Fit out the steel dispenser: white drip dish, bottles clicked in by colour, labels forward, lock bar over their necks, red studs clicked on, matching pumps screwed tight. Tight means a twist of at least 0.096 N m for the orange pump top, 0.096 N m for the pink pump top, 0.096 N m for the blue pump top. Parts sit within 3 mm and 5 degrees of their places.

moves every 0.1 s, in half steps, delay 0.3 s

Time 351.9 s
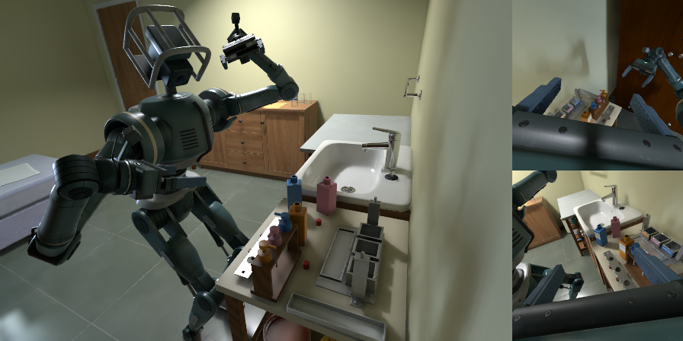C525 R459563388564537567573498432110e375595376 L493506467512526404404528496110e532542550

hold
R500496500 L500496500
R500484500e500484500 L500484500e500484500
R500468500e500468500 L500468500e500468500
R500454500e500456497 L500454500e500456500
R500450500e502452496 L500450500e500452497
R500452500e500454497 L500452500e500454497
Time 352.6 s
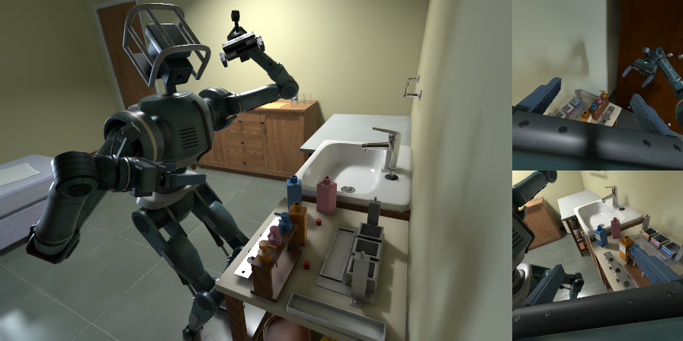C525 R459560388564536568573498432110e376593376 L493503466512526404404528496110e532541550

R500458500e500458500 L500458500e500458500
R500460500e500460500 L500460500e500460500
R500462500e500462500 L500462500e500462500
R500464500e500464500 L500464500e500464500
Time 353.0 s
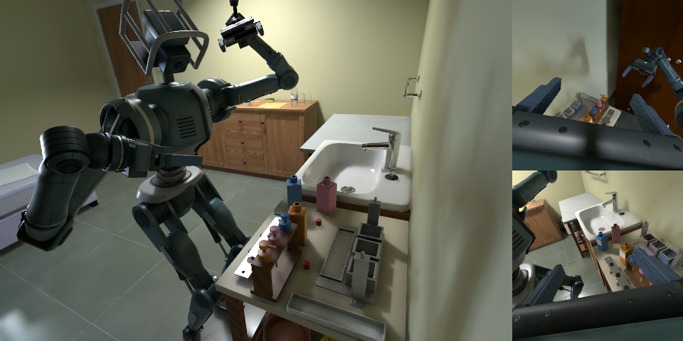C525 R459550388564537567573498432110e376583375 L493492467512526404404528496110e532531549

R500464500e501464501 L500464500e500464500
R500466500e500464503 L500466500e501464501
R500474500e498470507 L500474500e501470504
hold
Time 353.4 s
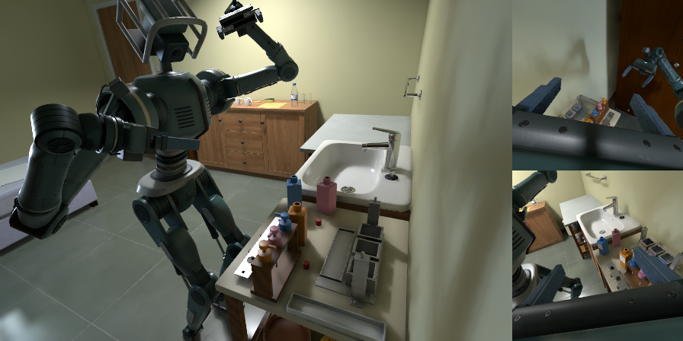C525 R459541388564537567573498432110e376575375 L493484467512526404404528496110e532522549

hold
hold
hold
hold
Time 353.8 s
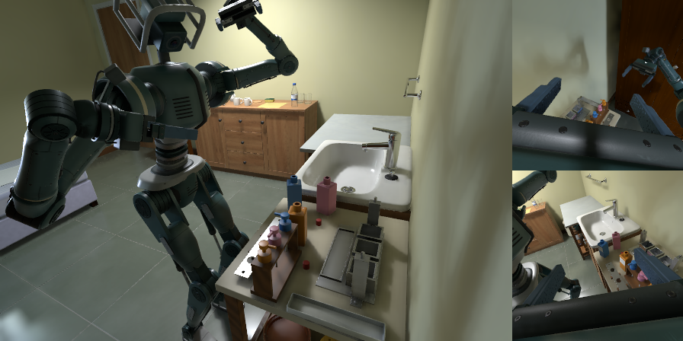C525 R459537388564537567573498432110e375569376 L493480467512526404404528496110e533517550

B501499500
B507495500
B519488500
B531480500
B539474500
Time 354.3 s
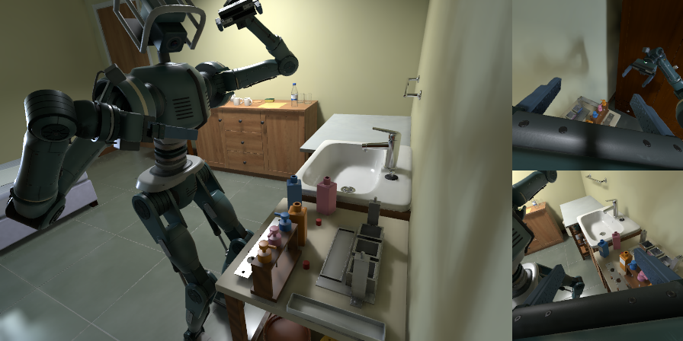C525 R459537388564537567573498432110e376569376 L493480466512526404404528496110e533517550

B542472500
B539474500
B531479500
B519487500
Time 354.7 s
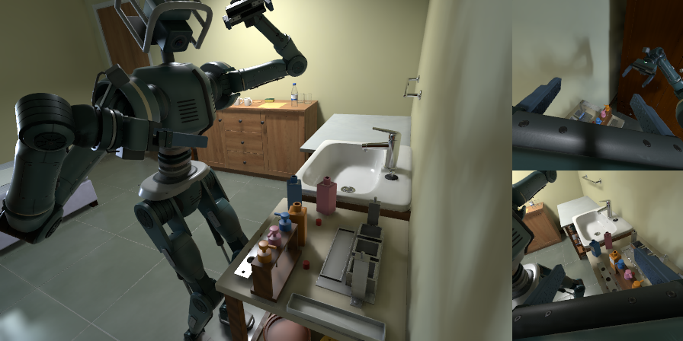C525 R468537373564537567573498432110e382569363 L501480452512526404404528496110e539517538

hold
hold
R520518501496510504460 L515526508501500501500 B500500500
R547546492493522510460 L539554505505500506500
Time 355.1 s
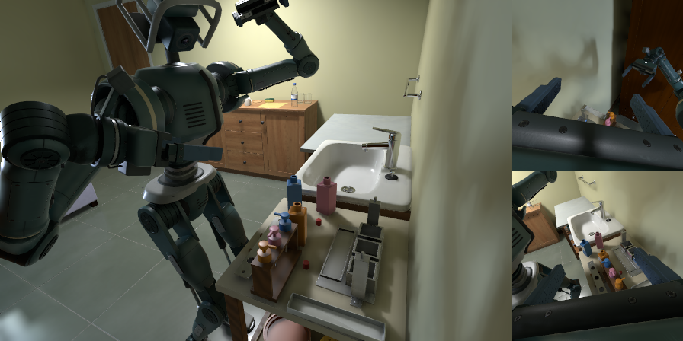C525 R475537360564536568573498432110e390569349 L509480438512526404404528496110e547517523

R564564487492530512460 L559574500508500509500
R564570490490532512460 L559582505507500507500
R563572491489534515460 L559586511507500507500
R564576487491534517460 L562586508508500509500
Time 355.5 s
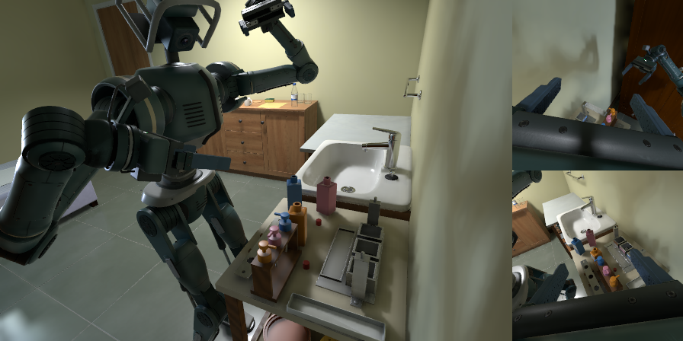C525 R483546359570543557563499423090e390569349 L516490439511529405403525497110e548527528

R563576486491534517460 L564586504508500509500
R561576487494536517460 L562584506508498509500
R560574488494536517466e522476477 L561584507508498509500
R560576488494534517500e541494479 L562586506508498509500
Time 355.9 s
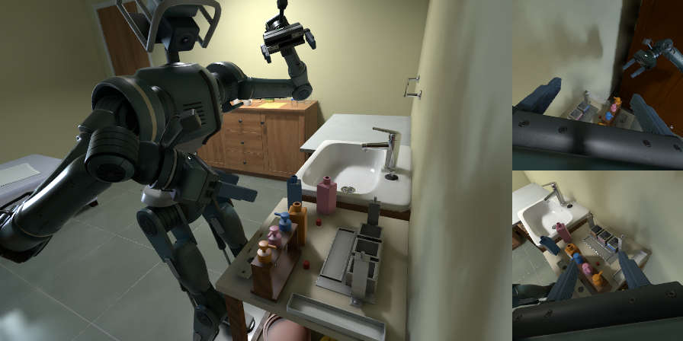C525 R495560357575554538546499411059e389568348 L527506441509534407402520498110e544541537

R559578487496534517500e558520490 L562586506508498509500
R559578487498536518500e572546502 L562586506508498509500
R557576488499536520500 L563586507508498509500
R556576490501536518500 L563586507508498509500
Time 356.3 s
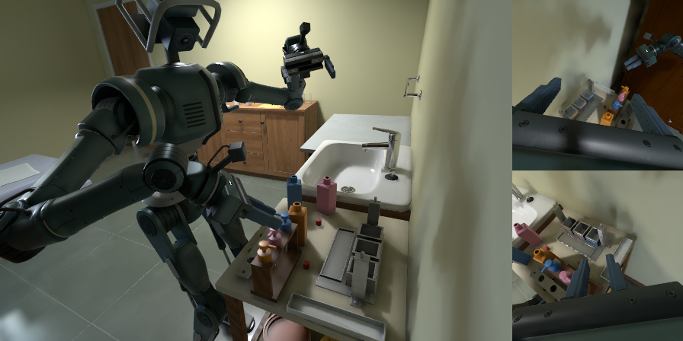C525 R508577355574565516522499402023e393563344 L541525442507540409401513498110e537553546

R556578490501536518500 L561584507508498509500
R553580490502534517500 L561584507510498507500
R551578491503534519500 L559584505508498506500
R549578491503534519500 L556580505507498507500
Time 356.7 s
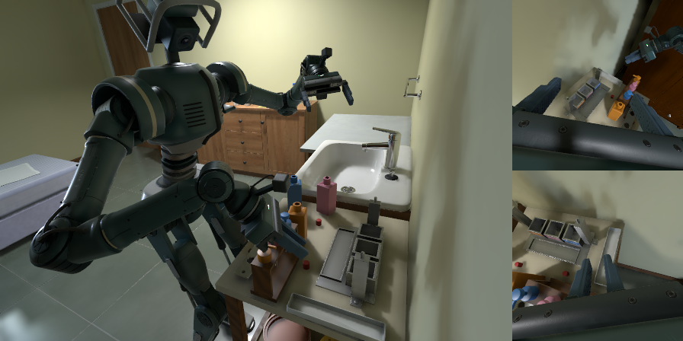C525 R522596352565576495492500400020e415577347 L556546444505547412400506497110e531561551

R547580492505534517500 L548564505505498506500
R541578492506532516500 L534544504504498504500
R529564493505524512500 L515522502
R517548495503514506500
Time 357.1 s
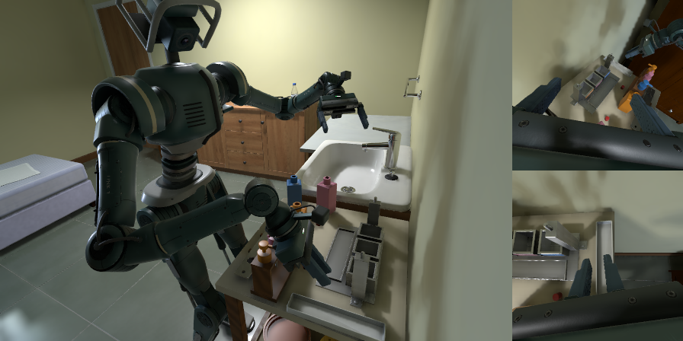C525 R531610350553583483471499404020e427583353 L567562445504551414400501497110e530565550

R507526496501506501500 L500500500
hold
R500500500
hold
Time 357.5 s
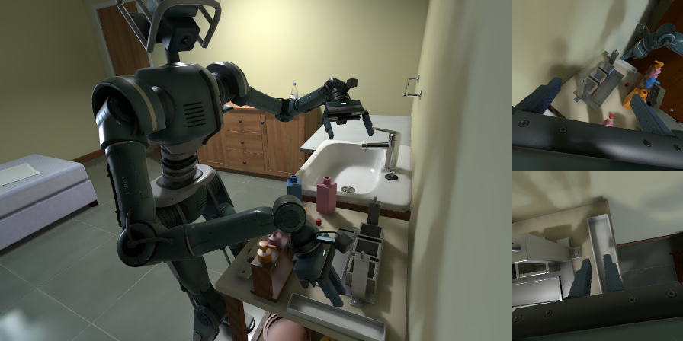C525 R537623349544587478456500410020e439587360 L570566445503552415400500496110e529566549

hold
R497518511
R496536520
R499542514
R507536502
R504524499
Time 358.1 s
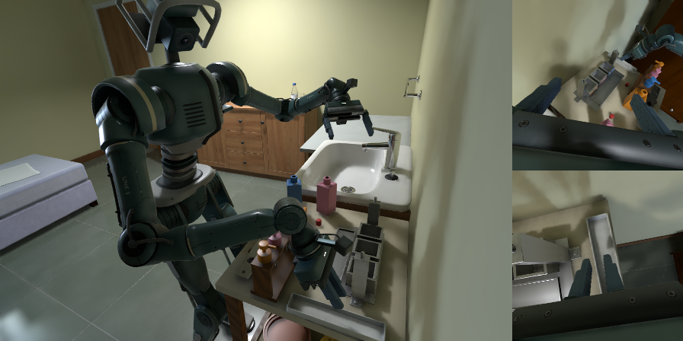C525 R537625349544587479456500410020e438587360 L570566445504552415400500496110e529566549

R501508499
R500500500
hold
hold
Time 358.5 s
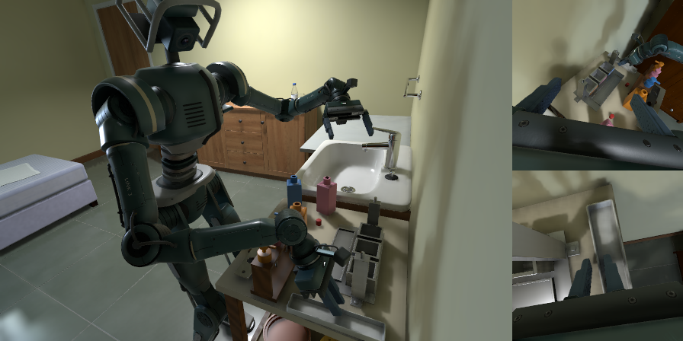C525 R538632351544587479456500410020e438589362 L570566445504552415400500496110e529566549

hold
R500500500499500501480
hold
R500500500
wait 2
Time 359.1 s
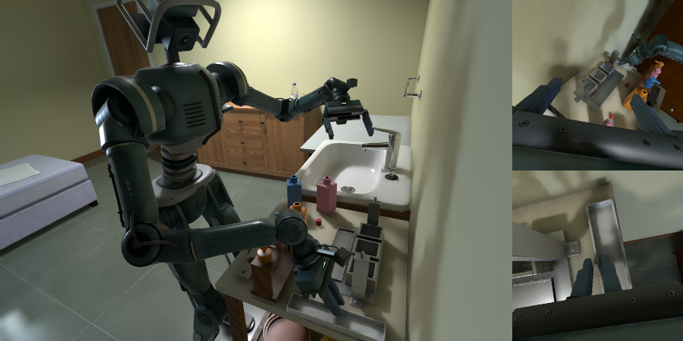C525 R538632351543587478456499410011e438589362 L570566446504552415400500496110e529566549

hold
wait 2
R501470501500492500500
R501438504500482500500e499486482
R503416506501474499500e501478475
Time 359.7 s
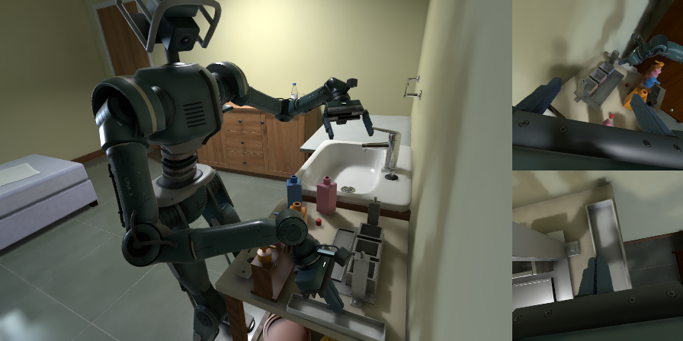C525 R538632351543587478456499410002e438589362 L570566446504552415400500496110e529566549

R502410511501466499500e504470469
R504408516500462500500e510464469
R505408523500462500500e517466474
R506410527500462500500
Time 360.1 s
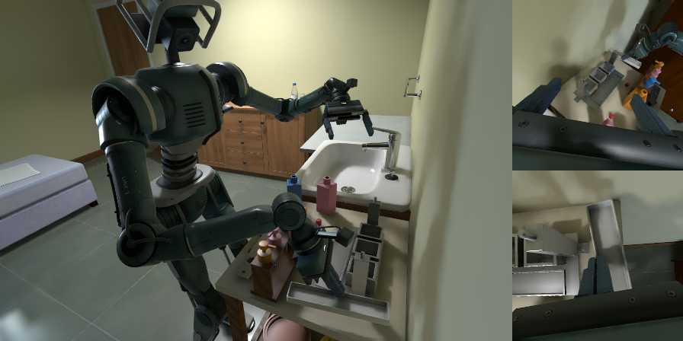C525 R538616353547587487474500404002e438584357 L570566446504552415400500496110e529566549

R507414534500462500500
R511418544500462500500
R513426556500462500500
R515442570500462500500 L500500500
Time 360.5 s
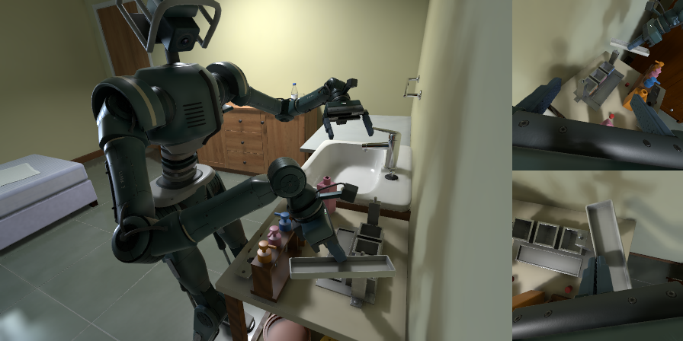C525 R539599357549587499499499400002e441579353 L570566446504552415400500496110e529566549

R518460581500462500500
R519490586500462500500
R517516587501462499500e533512530
R516540580501464499500
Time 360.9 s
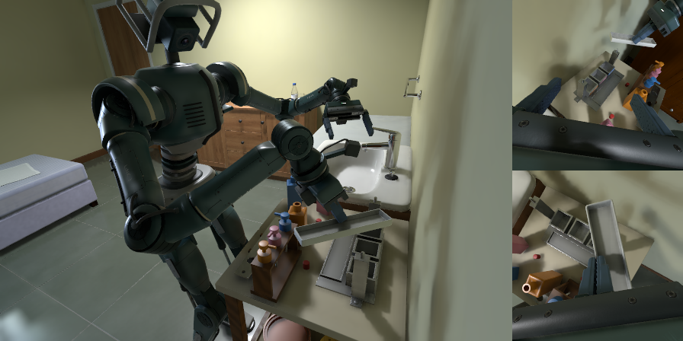C525 R542585371547588512527499404002e449572351 L570566445504552415400500496110e529566549

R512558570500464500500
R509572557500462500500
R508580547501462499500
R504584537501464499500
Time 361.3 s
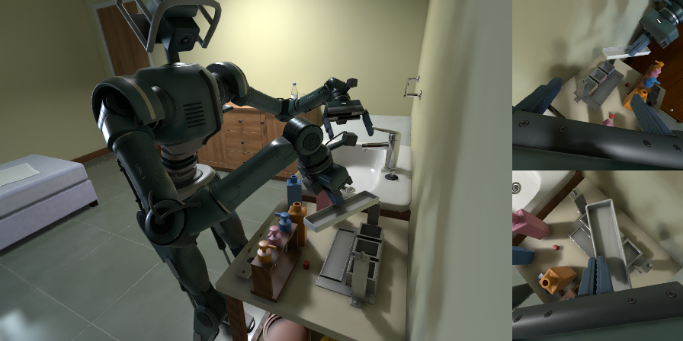C525 R546591390540588527556499417002e457575358 L570566445504552415400500496110e529566549

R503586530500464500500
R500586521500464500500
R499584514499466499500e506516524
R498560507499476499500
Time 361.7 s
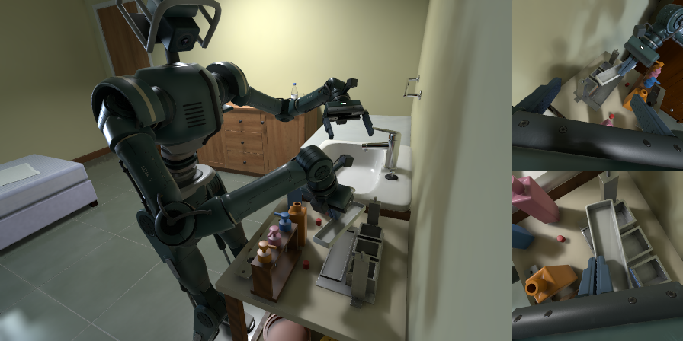C525 R547607399532587536575500434002e458578362 L570566445504552415400500496110e529566549

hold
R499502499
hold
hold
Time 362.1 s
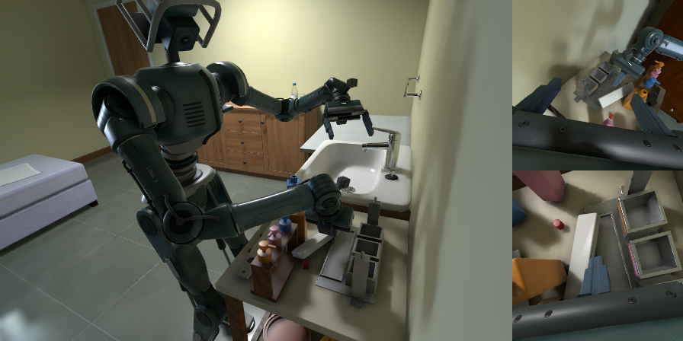C525 R547622401524588542587499451000e459581367 L570566445504552415400500496110e529566549

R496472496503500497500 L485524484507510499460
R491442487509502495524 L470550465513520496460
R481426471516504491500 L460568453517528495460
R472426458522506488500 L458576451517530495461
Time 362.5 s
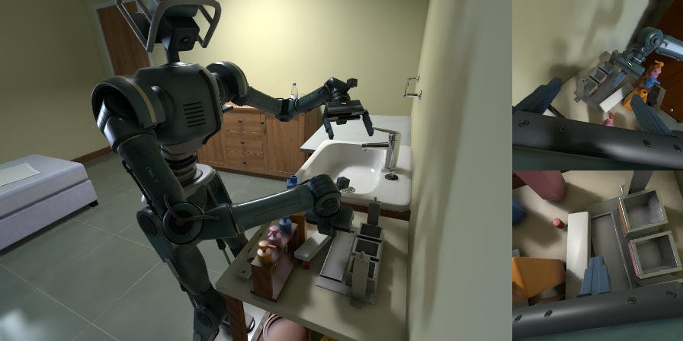C525 R546621401524587542587499451000e459581366 L570566445503553415400500497110e529566549

R465426450525506486500 L458582451517532492500
R464424449526506484500 L460582453519532491500
R463424447526506484500 L459582456517532489500
R463426447525506486500e447500478 L462582456517530489500
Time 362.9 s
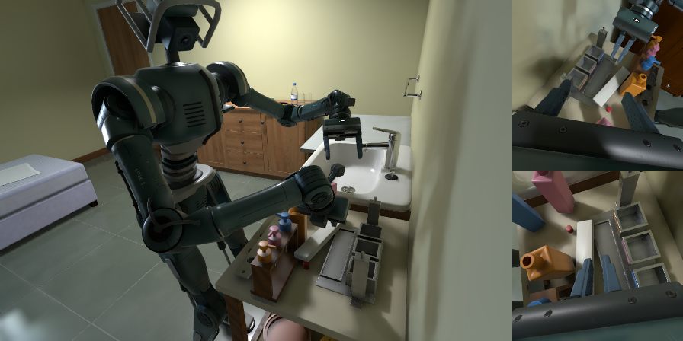C525 R542606394533579552585499448020e452580360 L562582435488563423402503518077e532570540

R463426447525506486500e450502484 L462584456516532488500
R464428446523506484500 L464582457515532486500
R464430446523506484500 L465580459513530488500
R465434450523506484500 L469578463513528488500
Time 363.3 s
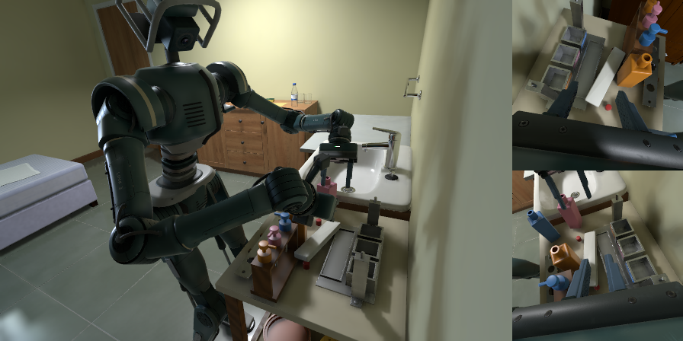C525 R533589383544563564583499444024e440579353 L553600425476574437409506542061e534574527

R472446461518504487500 L477564472509522489500
R481462471512502492500 L485546481505514493500
R491482487507502496500 L493524493
L499508499
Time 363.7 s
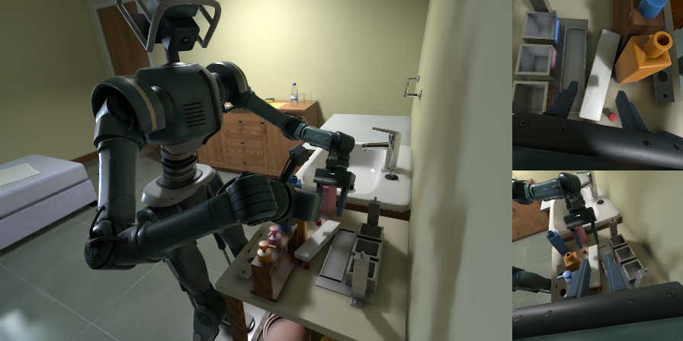C525 R526574371554546571580500440024e430579350 L546618416471582451422509562061e534577514

hold
L501500499
hold
L500500500
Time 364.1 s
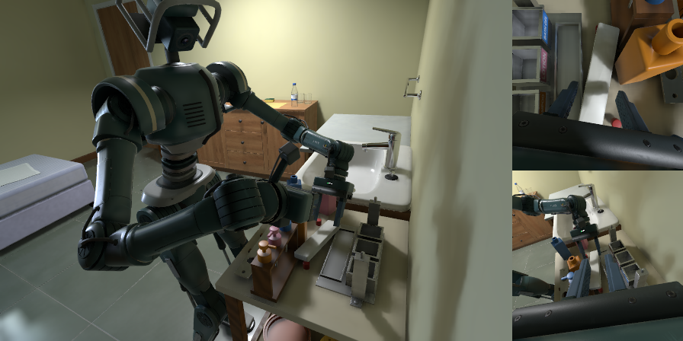C525 R524571369556541572579500439024e427578349 L545622415470583453424510565061e533578510

R500498500
hold
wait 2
L496518496501500499500
L492536488503500497500
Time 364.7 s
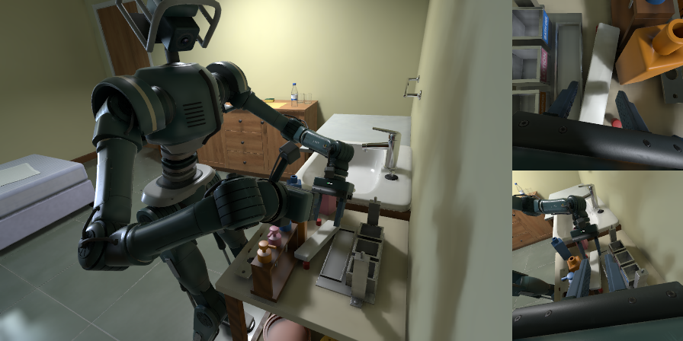C525 R524570369556541572579500439024e427578349 L545622415471583453424510565061e533578510

L491540487
L493534490
L497520494
hold
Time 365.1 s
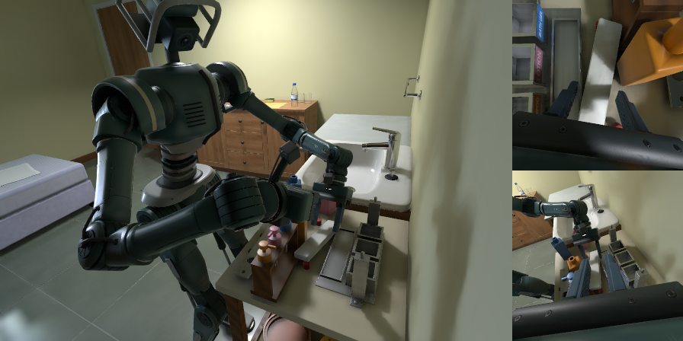C525 R524570369556541572579500439024e427578349 L543628413471584454425509565061e532580508

hold
L499500501500500500476
hold
L500500500
hold
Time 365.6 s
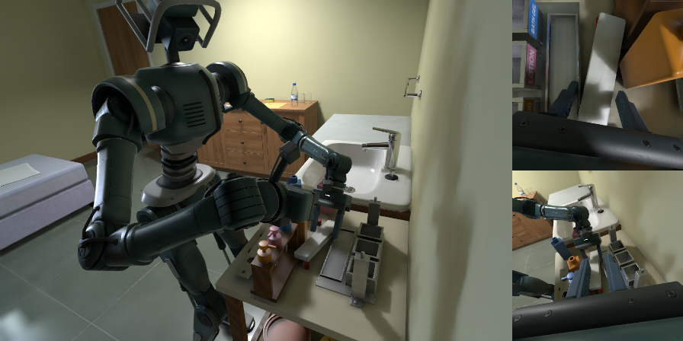C525 R524570369556541572579500439024e427578349 L543631412471584454425510565061e531581507

hold
hold
hold
hold
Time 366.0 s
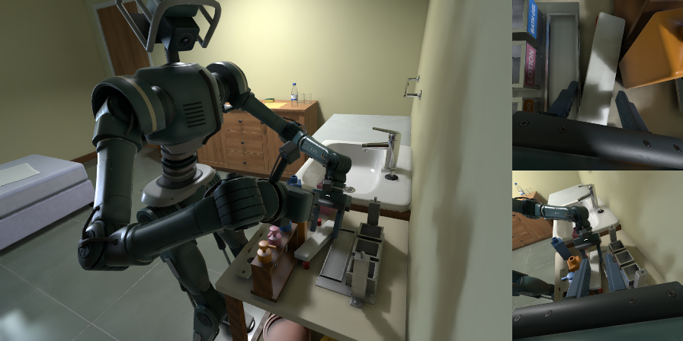C525 R524570369556541572579500439024e427578349 L543631412471584454425510565052e531581507

hold
L500500500500500500492
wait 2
L509470495499500501490
L517442489494500505500
L516436488485500514500
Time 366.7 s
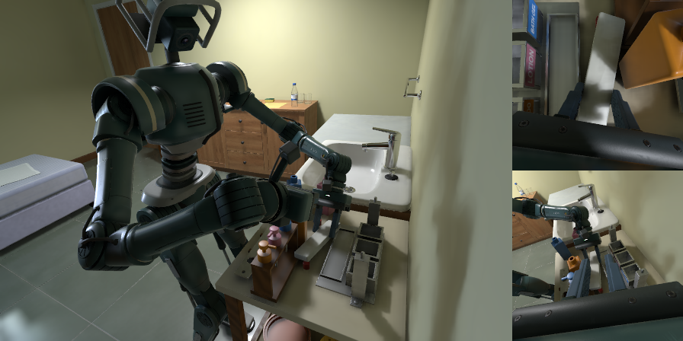C525 R524570369556541572579500439024e427578349 L543631412471584454425510565043e531581507

L510446491475498520500
L506448492472498523500
L502448493471498524500
L502448493471498524500e486516505
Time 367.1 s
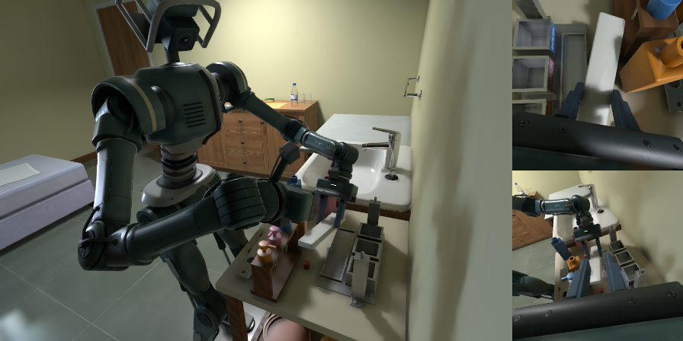C525 R524570369556541572579500439024e427578349 L546620410466578448424509564043e533578506

L502448496471498524500
L502448496471498524500
L500446497471498524500
L500446497471500524500
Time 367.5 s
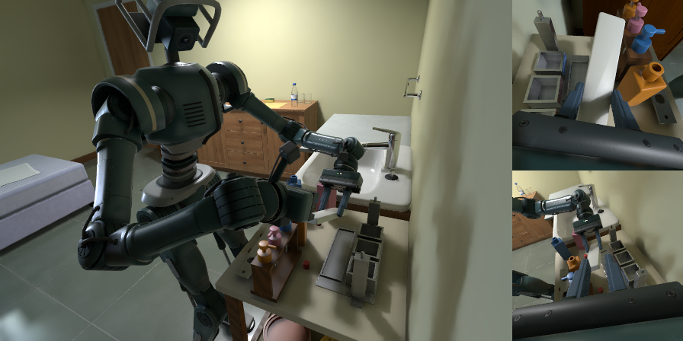C525 R524570369556541572579500439024e427578349 L546607409454555431421509560043e530581509

R501500504501498499497 L499446499472500526500
R507496523509498492497 L499446499472498526500
R515492546518496487500 L500446500471498524500
R518490565525494483500 L500446503471498524500
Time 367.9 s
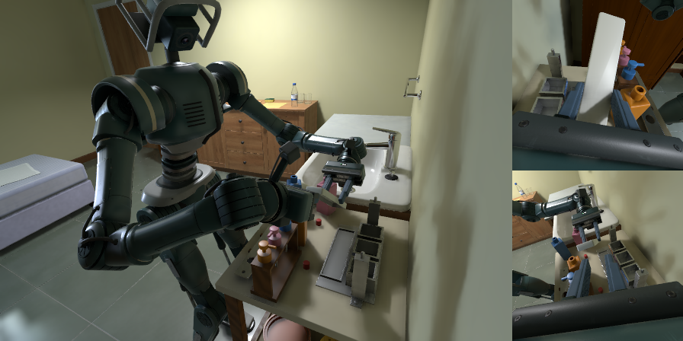C525 R524570369556541572579500439023e427578349 L546595408446529421419507558043e528584509

R521486573531494480500 L500446503472498523500
R524486576532494479500 L500444503471498524500
R524486573529494479500 L498444504471498524500
R525486572529494479500e530544565 L500446503472498523500
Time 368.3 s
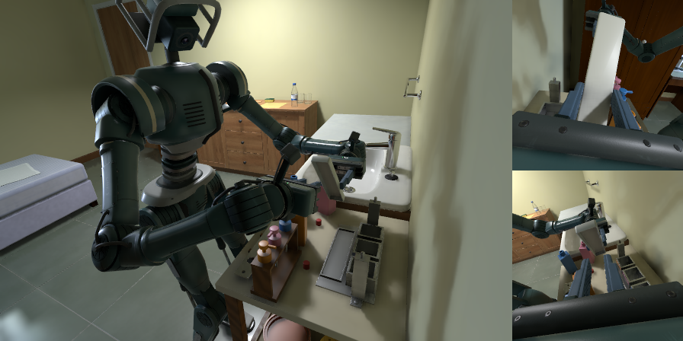C525 R527569380556524579581500442021e429583354 L547585408445505417417505555043e525587508

R525486569531494480500 L500450503474500521500
R523486555522496485500 L500460503478500517500
R520490539513498491500 L500472503484500512500
R512494522 L500486500491500508500
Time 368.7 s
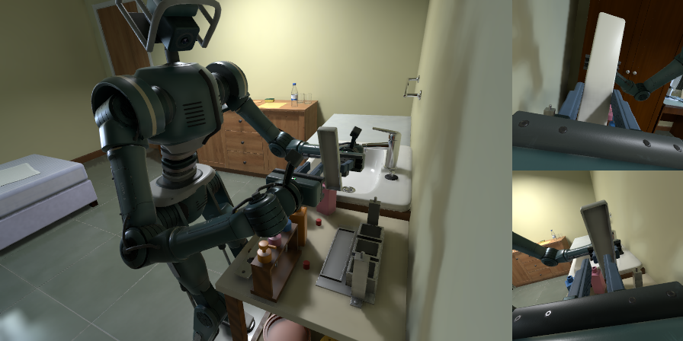C525 R533565398553493584584500446021e436595370 L546572409448475419416502553043e520591505

R504500507501498499500 L500494500
R500500500
L500500500
hold
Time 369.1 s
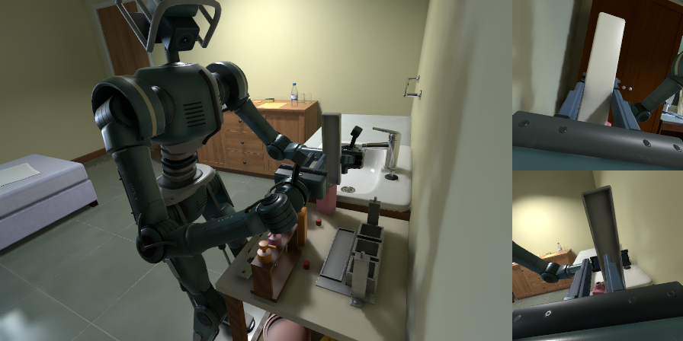C525 R536563404552485584585500447021e438597375 L546568409450465421415500553043e518592503

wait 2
R511494517
R521490535501500501500
R525490539
R520494531
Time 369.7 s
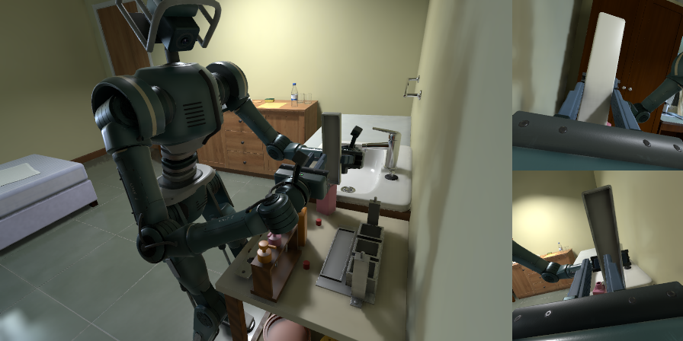C525 R536563404552486584585500448021e440597375 L546568409450465421415500553043e518592503

R511496517
hold
hold
R500500500500502500479
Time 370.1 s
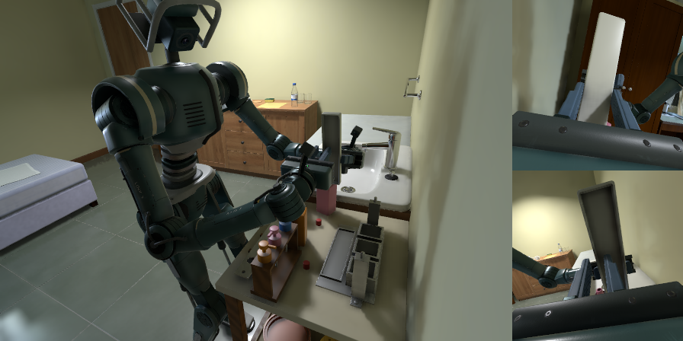C525 R541562411551485584585500448021e443597377 L546568410450465421415500553043e518592503

hold
R499500499500500500500
hold
hold
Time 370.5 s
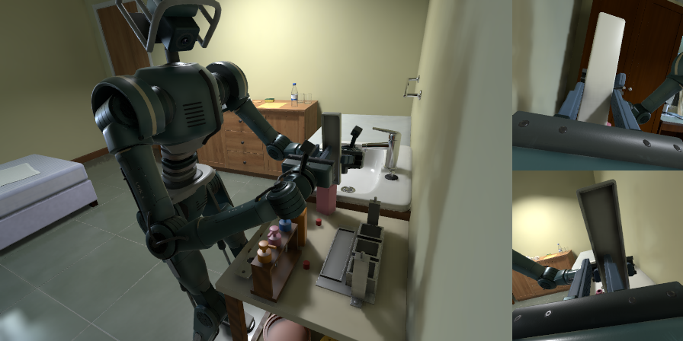C525 R541561412552485584585500447017e443597377 L546568409450465421415500553043e518592503

R500500500
hold
L500500500499498499500
hold
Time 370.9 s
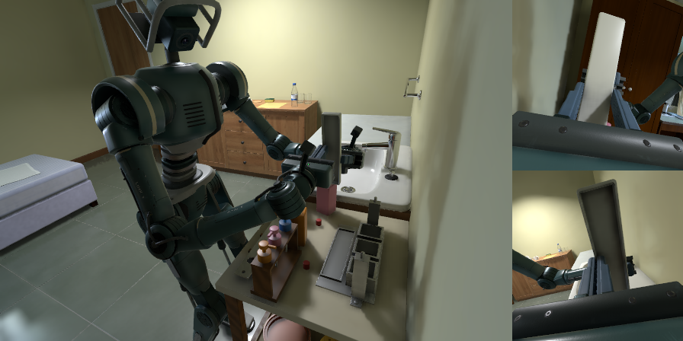C525 R541561412552485584585500448002e443597377 L546568409450465421416500554043e518592503

hold
L500500500500500500519
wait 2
R500500500
hold
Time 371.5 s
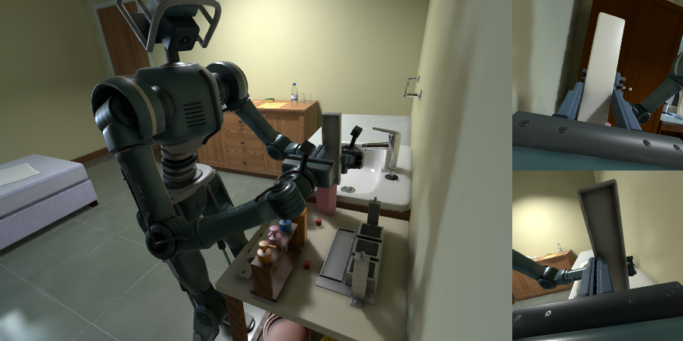C525 R541561412552485584585500448002e443597377 L546568409450465421415500553050e518592503

hold
L509496516
L526492544
R500504497494500503500 L536492557506496497500
R499514490485500508500 L533494548519488494500
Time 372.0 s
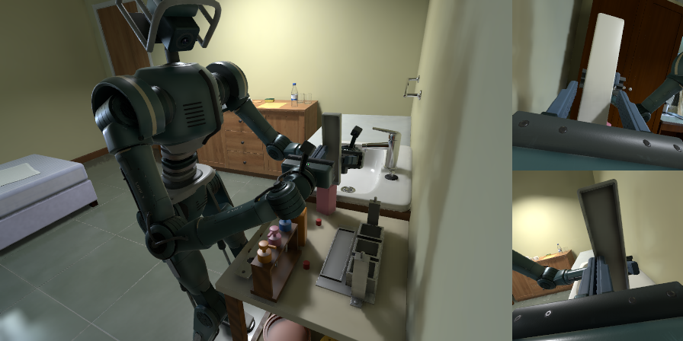C525 R541562412552485584585500447002e443597377 L546568409450465421415500553062e518592503

R498526486477498513500 L527498538529482493500
R501536486471498516500 L523500534533480492500
R506542489468498518500 L523502534533480492500
R507544490468500518500 L522500536530480491500
